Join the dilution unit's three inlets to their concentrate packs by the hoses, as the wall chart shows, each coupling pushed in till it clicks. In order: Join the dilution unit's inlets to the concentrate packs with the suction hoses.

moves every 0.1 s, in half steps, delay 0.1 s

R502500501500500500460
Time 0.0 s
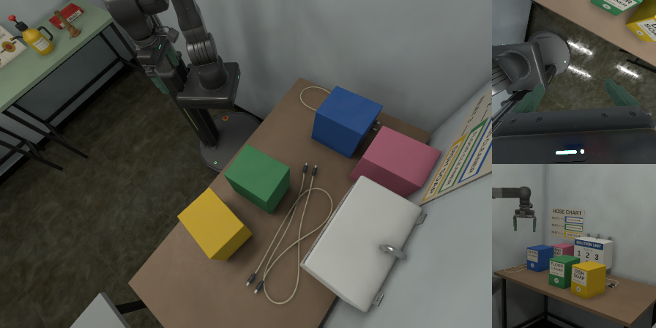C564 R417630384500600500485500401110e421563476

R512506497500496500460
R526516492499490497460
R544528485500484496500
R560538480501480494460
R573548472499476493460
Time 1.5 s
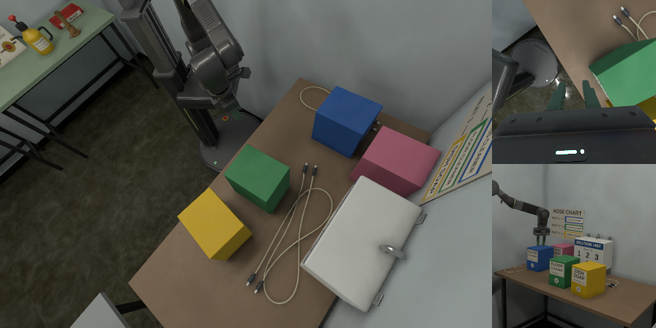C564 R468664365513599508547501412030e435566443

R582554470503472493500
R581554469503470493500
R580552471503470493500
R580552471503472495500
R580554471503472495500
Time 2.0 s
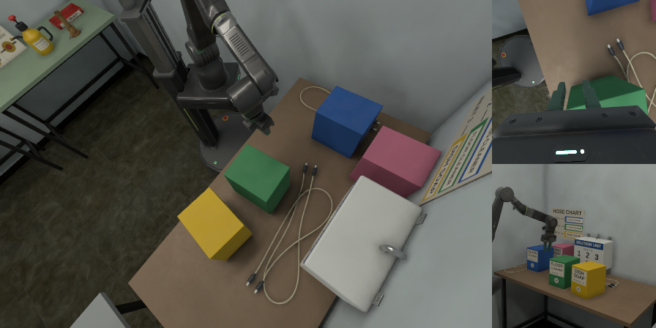C564 R490679357515598516569501428030e450575424

R579554473505472494500
R579554473505472494500
R577554472504472495500
R577556472504472495500
R574558473504474495500
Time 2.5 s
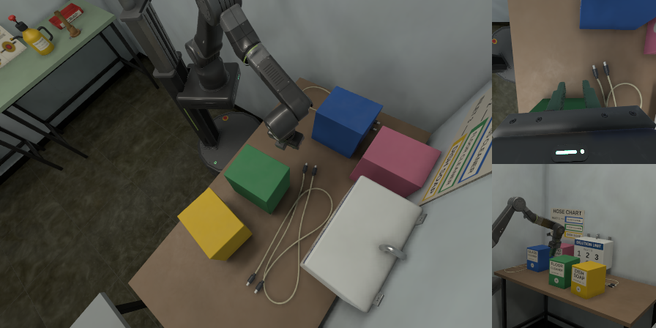C564 R512694349513596524586501449030e466590409

R572558474504474495500
R563558479504478495500
R551560482504482495500
R536556488504486497500
R524550491503492499500
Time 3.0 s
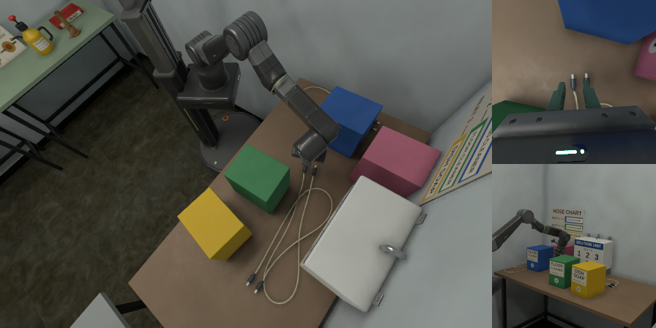C564 R530711342510594532595500468030e481612397

R512540497501496498500
R504532500
R500518500
hold
hold
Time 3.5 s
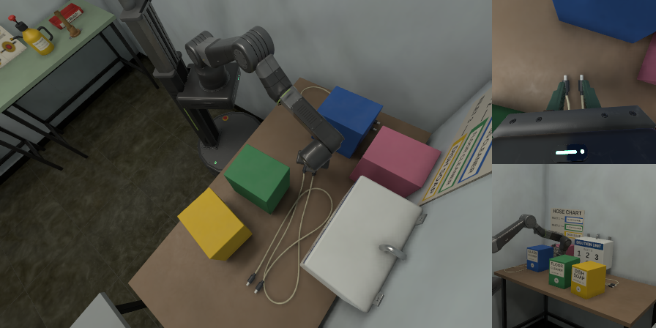C564 R532720341510594533596500471030e485621394

hold
hold
R498498504
R498496504
R498496504
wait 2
R498500499
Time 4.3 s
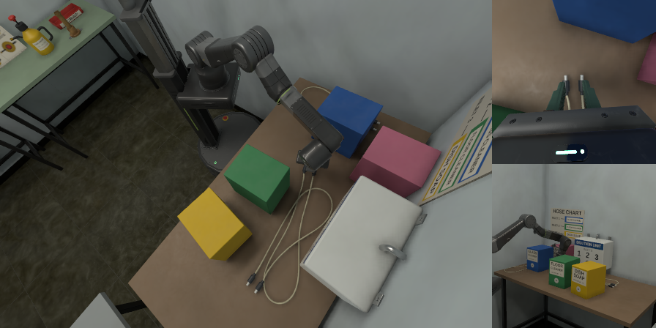C564 R532720341510594533596500471030e485621394

R503508488500502500500
R509516476500506500500
R512526475500506500500
R509534480498506499500
R505534489
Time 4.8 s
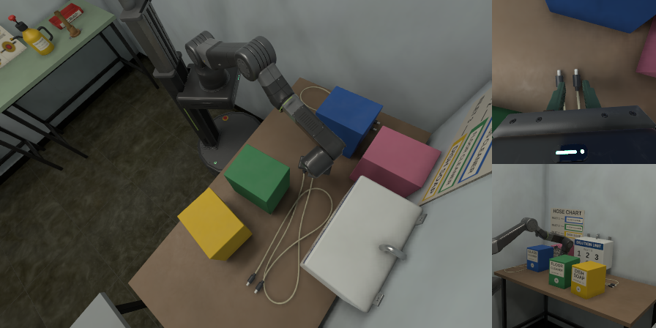C564 R535725336511594533595500468030e486627391

R500524496
R497514501500500500500
hold
R499498502
hold
hold
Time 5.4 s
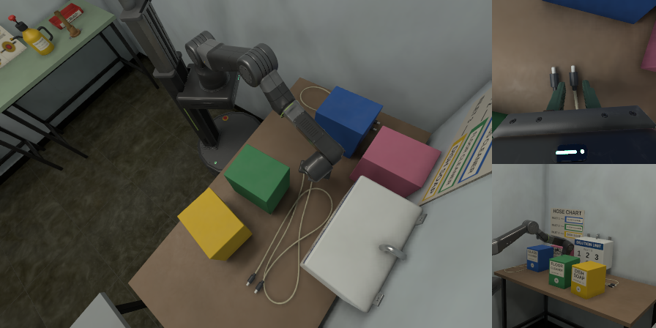C564 R535730335511594532594500467030e487632389

R500502504
R500506504
R500508504
R500508504
R499510506
R500510504
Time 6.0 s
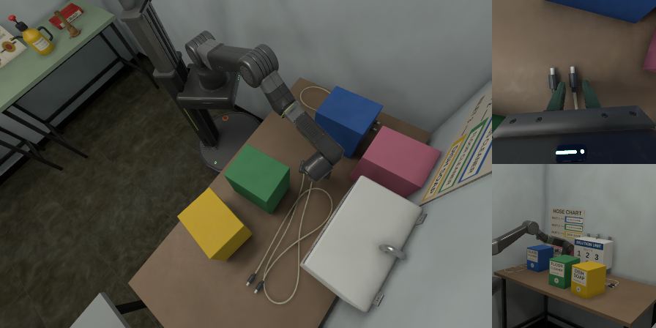C564 R535732336511594532594500467030e488633389

R500510504
R500508504
R498508504
R499506502
R499506502
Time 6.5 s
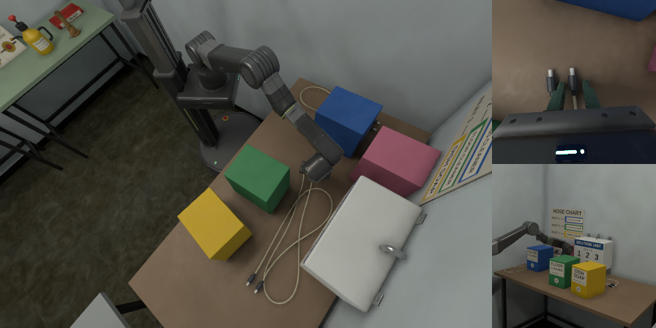C564 R536735336511594532594500467030e489635389

R499506502
R497508501
R497508501
R497508501
R499498502
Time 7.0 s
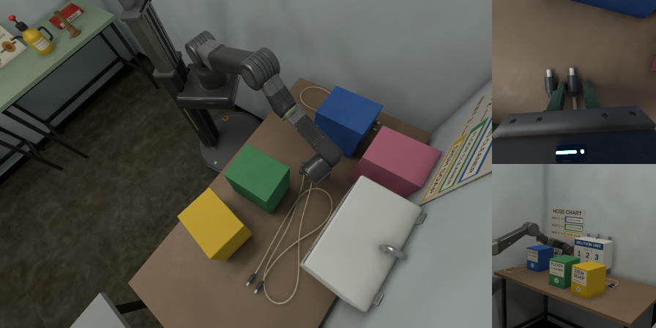C564 R536737336511594532594500467030e489636389

hold
hold
hold
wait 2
R496498503500500500470
hold
